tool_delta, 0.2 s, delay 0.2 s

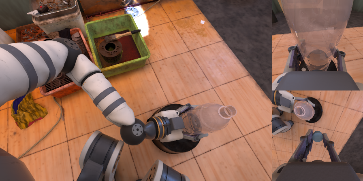R 286 225 28, 0 100 0, 84 0 54, 31. L 206 431 58, 93 34 16, 17 0 -99, 75. Camera 730, 0 93 36, 100 0 0

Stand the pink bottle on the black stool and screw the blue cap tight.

R545472510500500500470 L483500506500500500495
